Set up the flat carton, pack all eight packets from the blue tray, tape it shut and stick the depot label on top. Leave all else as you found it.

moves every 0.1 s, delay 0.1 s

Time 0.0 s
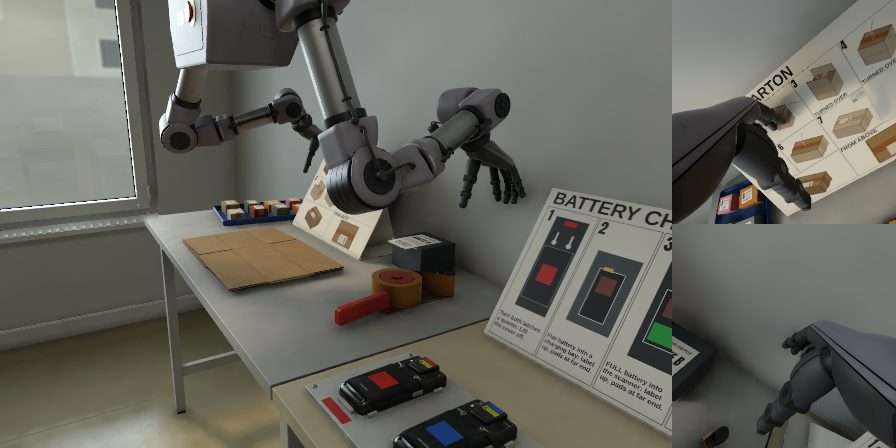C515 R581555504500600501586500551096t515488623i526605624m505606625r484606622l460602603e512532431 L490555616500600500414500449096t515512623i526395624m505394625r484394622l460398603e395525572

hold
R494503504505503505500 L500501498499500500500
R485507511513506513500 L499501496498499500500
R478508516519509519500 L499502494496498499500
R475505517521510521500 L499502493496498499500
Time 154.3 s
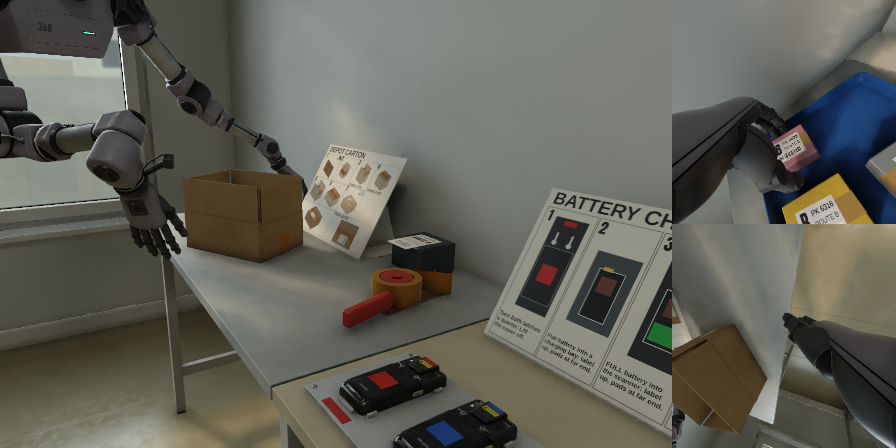C515 R410560505501514599509599486029t556604574i530643597m505654602r480644597l456622585e334521500 L458600703494599486406489467061t515491625i524416626m505415626r489460566l473463559e379504668

hold
Lt500499500i500501500m500502500
Lt500496500i500504500m500506500
hold
Lt500496500i500504500m500506500
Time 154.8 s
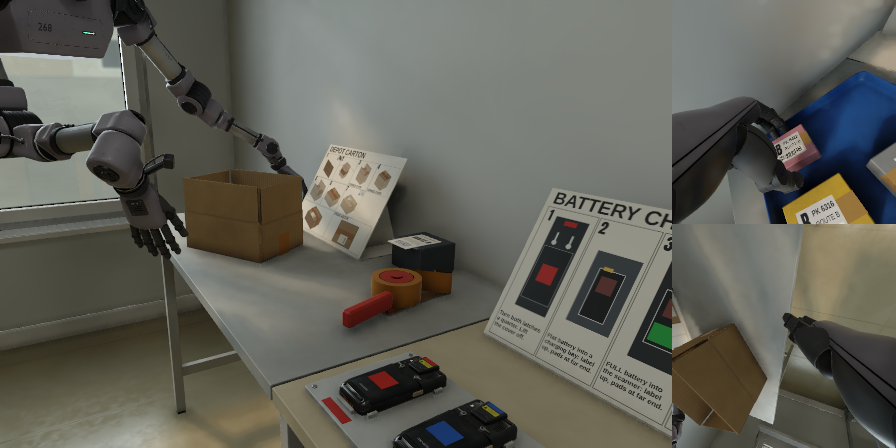C515 R410560505501514599509599486029t556604574i530643597m505654602r480644597l456622585e334521500 L458600703494599487406489467058t515490625i524417626m505417626r489460566l473463559e380504668

Lt500496500i500505500m500506500
Lt500496500i500505500m500506500
Lt500496500i500505500m500506500
Lt500496500i499506500m500507499
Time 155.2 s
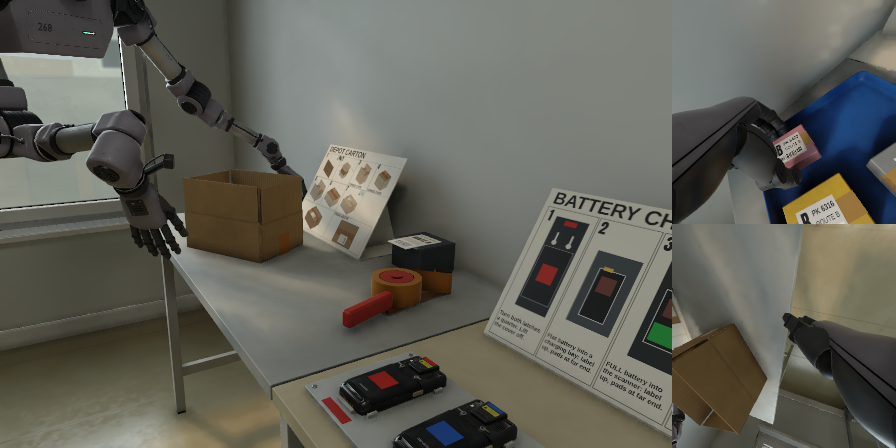C515 R410560505501514599509599486029t556604574i530643597m505654602r480644597l456622585e334521500 L458600703494599487406489467046t515485625i523423626m505425626r489460566l473463559e380504668

Lt500501500i499506500m500501499
Li499506500
Lt500492499i500503499m500504499r500500499
Lt501484498i500504499m500508498r500500497l500499498
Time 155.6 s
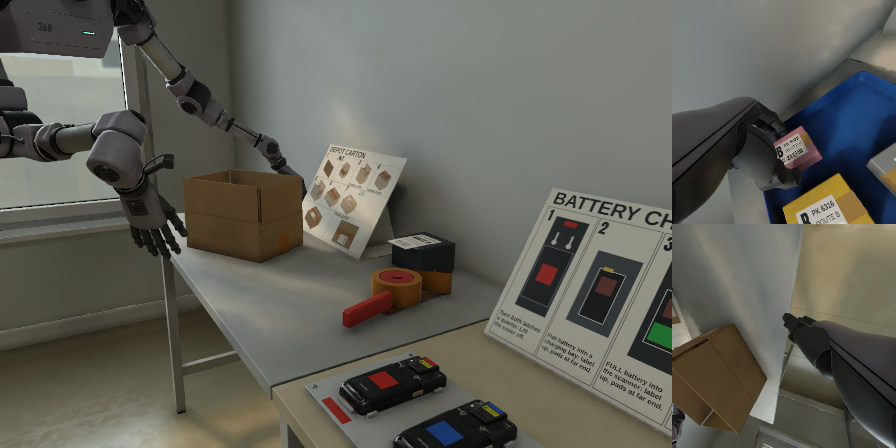C515 R410560505501514599509599486029t556604574i530643597m505654602r480644597l456622585e334521500 L458600703494599487406489467044t515487625i523428626m505427625r489460566l473463559e380504668

L500497501t502478496i500507498m500510497l500500497
L501479504501500499500r500500497
L502460504501502499500i499509498m500511497r500500497l500500498
L501457487502508501500i499510498l500500498
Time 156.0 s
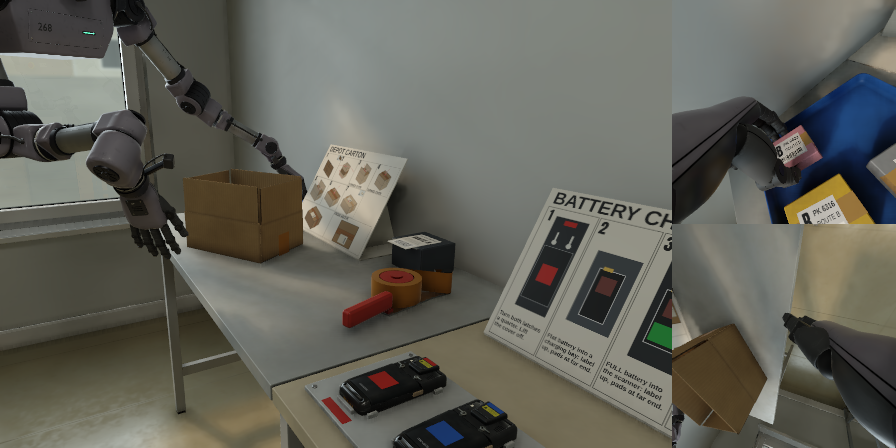C515 R410560504501514599509599486029t556604574i530643597m505654602r480644597l456622585e334521500 L458597703494599487406490467041t515483624i523427626m505428625r489460563l473463557e376504671

L500466465503514502500r500500497l500500498
L498478452503518502500
L496485453504520502500r500499497l500499498
L495487456504520502500
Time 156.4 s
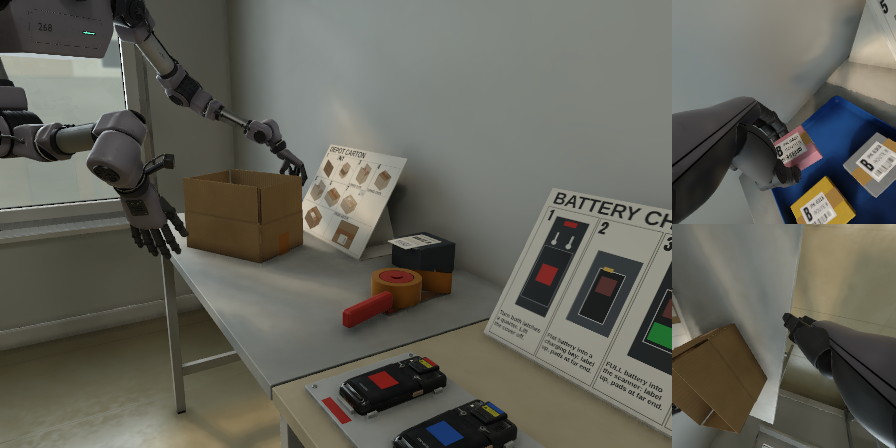C515 R410560505501514599509599486029t556604574i530643597m505654602r480644597l456622585e334521500 L458583693491599493402489482041t515484624i523428626m505428625r489460560l473463554e365497682

L494487456504520501500
L492487457505519501500i499509498r500499498l500499498
L491486457505520500500
L490484458505519499500
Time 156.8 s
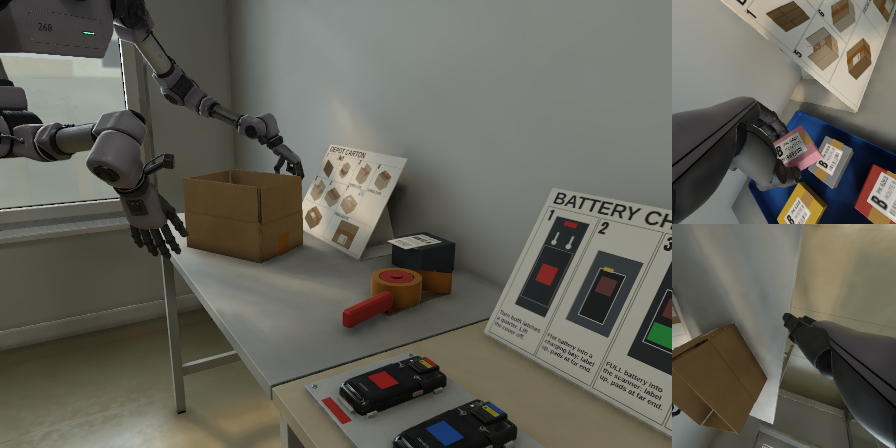C515 R410560505501514599509599486029t556604574i530643597m505654602r480644597l456622585e334521500 L455578676488599503401488508041t515484624i523428626m505428625r488459557l473461553e361497683

L489482459505519499500r500498499l500499499
L487480459505519498500
L485477459505520497500
L483475460506519497500
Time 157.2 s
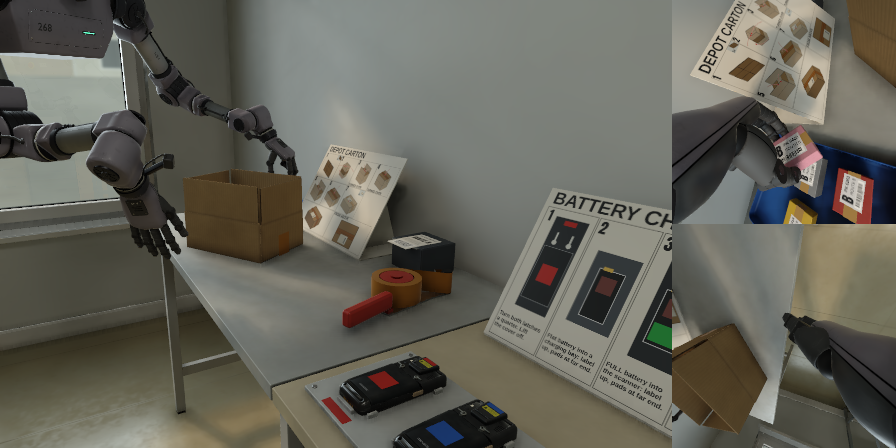C515 R410560505501514599509599486029t556604574i530643597m505654602r480644597l456622585e334521500 L451570659493599514406488534041t515484624i523428625m505428625r488457556l472460551e357497684

L483473462506518496500
L481470461505518495500
L479469462505518495500
L476468460503516494500
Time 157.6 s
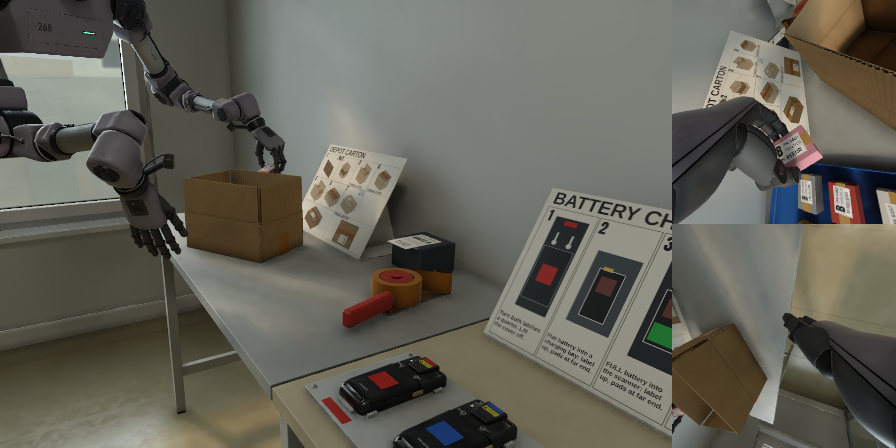C515 R410560505501514599509599486029t556604574i530643597m505654602r480644597l456622585e334521500 L444559644504597523418490556041t515484624i523428625m505428625r488457555l472460551e352497685

L475471460500512494500
L474476457496506494500
L476482454491501495500
L481491452487495497500
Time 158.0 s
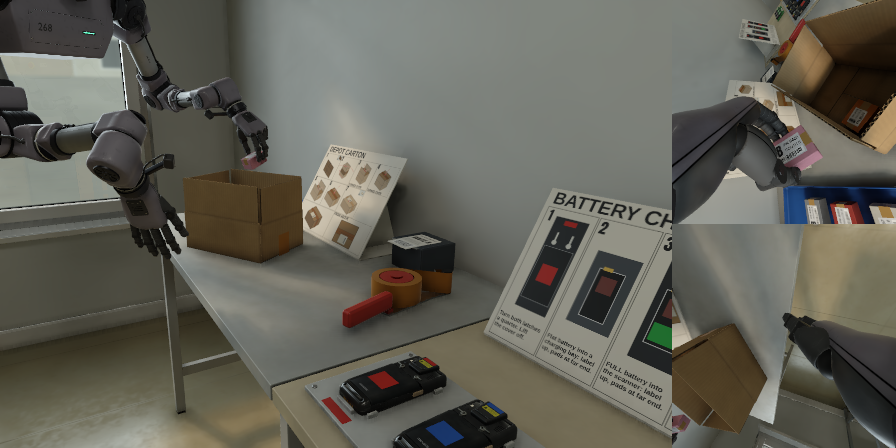C515 R410560505501514599509599486029t556604574i530643597m505654602r480644597l456622585e334521500 L435547627517596523428496569041t515484624i523428625m505428625r488457555l472460551e343503679

L485497453485492499500
L488501451483490502500
L490502450483490504500
L493509450486491507500
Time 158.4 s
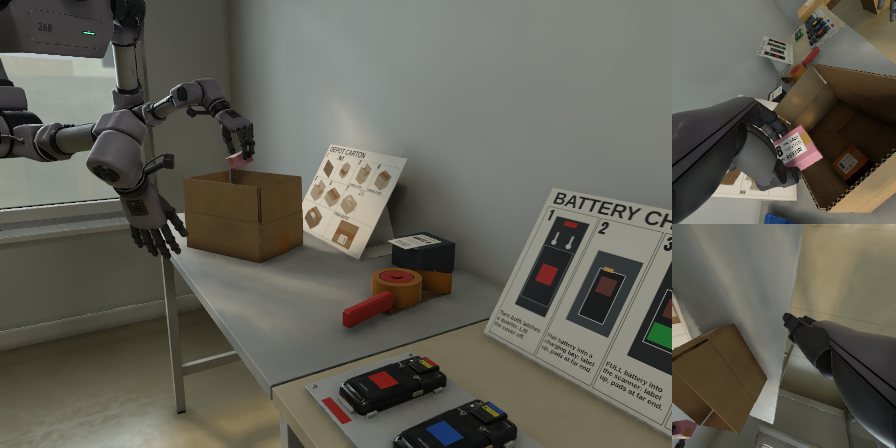C515 R410560505501514599509599486029t556604574i530643597m505654602r480644597l456622585e334521500 L428545606518598504422512561041t515484624i523428625m505428625r488457555l472460551e329520649

L494518451488492510500
L496532461494495514500
L497544475499498516500
L498552488503501516500
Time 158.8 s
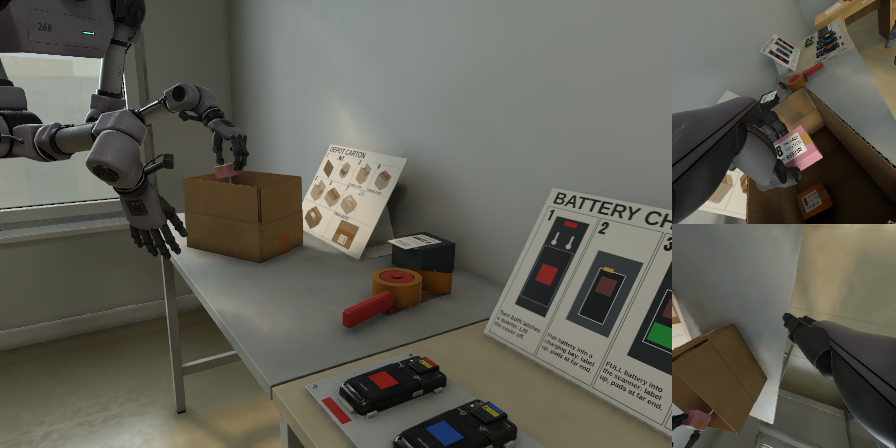C515 R410560504501514599509599486029t556604574i530643597m505654602r480644597l456622585e334521500 L425552587505599490414510550041t515484624i523428625m505428625r488457555l472460551e325525617

L497556494504502515500
L497556497504502514500
L498556498502502513500
L498551499500502511500
